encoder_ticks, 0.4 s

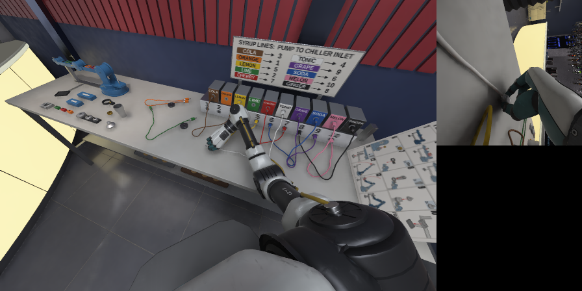R joints 33 20 78 73 -106 -131, 534 -213 14, 49 41 -77, -65 76 0, 2, tips 15 34 124, 16 58 125, 6 43 67, -9 40 59, -21 39 53. Torso joints 353. Base. Head -25 48. Camera 79 -37 600, 58 -28 -76, -42 -91 1
2428,2276,2938,2875,847,563,2,15,34,124,16,58,125,6,43,67,-9,40,59,-21,39,53,353,0,0,2048,1764,2594

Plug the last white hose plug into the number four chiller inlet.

2429,2297,3004,2899,847,641,1,17,49,119,19,43,119,6,45,63,-9,41,57,-21,40,52,353,0,0,2048,1764,2594
